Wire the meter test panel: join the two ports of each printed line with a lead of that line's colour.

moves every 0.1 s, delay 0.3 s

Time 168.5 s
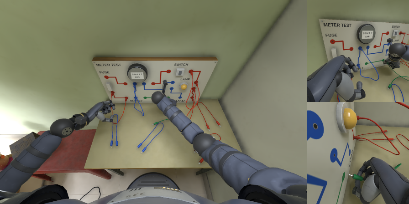C551 R525661376488582556595525484001t517535606i518557608m506544565r490543558l478541552e552617288 L449626332567572520501526403017t517476607i517431608m506457574r490460566l479461560e380604227 E500552

R498506507500499500500
R499503507e500495507
R500501507e502493508
R501498506e503494507
R501496503e504496505
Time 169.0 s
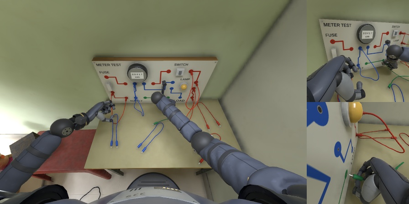C551 R524664379487582555596525485001t517535606i518557608m506544565r490543558l478541552e550616289 L449626332567572520501526403017t517476607i517431608m506457574r490460566l479461560e380604227 E500552

R501495502
R501494501
R501495500
R501497500
hold
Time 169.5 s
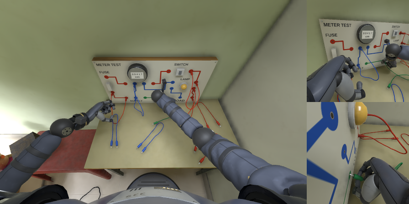C551 R524663381487582556596525485001t517535606i518557608m506544565r490543558l478541552e551613293 L449626332567572520501526403017t517476607i517431608m506457574r490460566l479461560e380604227 E500552

hold
hold
hold
R500499498
R500499495
R501500492
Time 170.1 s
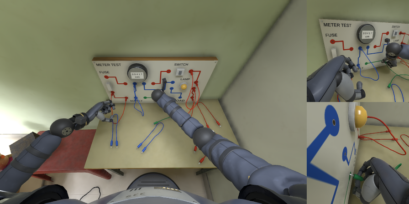C551 R525662381487582556596525486001t517535606i518557608m506544565r490543558l478541552e551613293 L449626332567572520501526403017t517476607i517431608m506457574r490460566l479461560e380604227 E500552

R501500490
R500500491
R500501494
R500500497
R500500499
